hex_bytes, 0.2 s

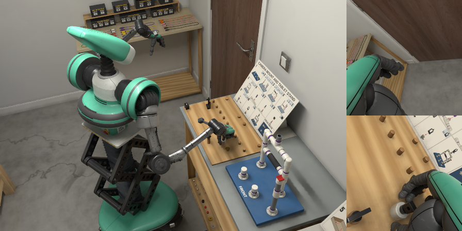R 186 1268 1206, 1 100 0, 61 -1 80, 41, tips 15 19 124, 23 75 125, 6 75 125, -10 40 67, -21 39 59. L -167 991 1739, 0 100 0, -63 0 -77, 96, tips 15 12 123, 21 -106 124, 4 -106 125, -13 -107 122, -28 -104 102. Base. Camera 1298, -5 66 75, 100 7 0

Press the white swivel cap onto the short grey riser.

800800800800800800C757FF868800800794800800793800800800800800800800800800800800800800000800800800800800800800800800800800800800800800800800800
